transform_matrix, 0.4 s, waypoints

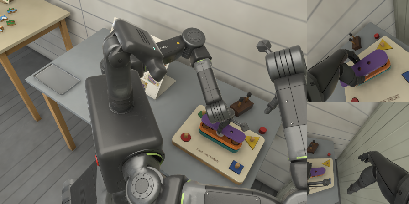R 455 -113 459, 0 0 -100, 100 0 0, 96, tips 15 -12 123, 21 106 124, 4 106 125, -13 107 122, -28 104 102. L 422 61 132, 0 0 -100, -81 -59 0, 48, tips 15 -16 124, 24 -79 125, 7 -79 125, -10 -43 56, -22 -42 51. Base. Camera -47 -445 1010, 19 62 -76, 96 -28 1
right matrix: 0.001 1.000 0.000 0.455 1.000 -0.001 0.004 -0.113 0.004 0.000 -1.000 0.459; gripper: 0.096; thumb: 0.015 -0.012 0.123; index: 0.021 0.106 0.124; middle: 0.004 0.106 0.125; ring: -0.013 0.107 0.122; little: -0.028 0.104 0.102
left matrix: 0.591 -0.807 0.001 0.422 -0.807 -0.591 0.004 0.061 -0.003 -0.003 -1.000 0.132; gripper: 0.048; thumb: 0.015 -0.016 0.124; index: 0.024 -0.079 0.125; middle: 0.007 -0.079 0.125; ring: -0.010 -0.043 0.056; little: -0.022 -0.042 0.051
base: 0.000 0.000 0.000

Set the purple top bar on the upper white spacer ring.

right matrix: 0.001 1.000 -0.002 0.455 1.000 -0.001 -0.001 -0.113 -0.001 -0.002 -1.000 0.458
left matrix: 0.598 -0.801 0.001 0.422 -0.801 -0.598 0.005 0.061 -0.003 -0.004 -1.000 0.114; gripper: 0.035; thumb: 0.017 -0.040 0.119; index: 0.022 -0.066 0.124; middle: 0.006 -0.068 0.123; ring: -0.010 -0.044 0.056; little: -0.021 -0.042 0.051
base: 0.000 -0.001 0.000
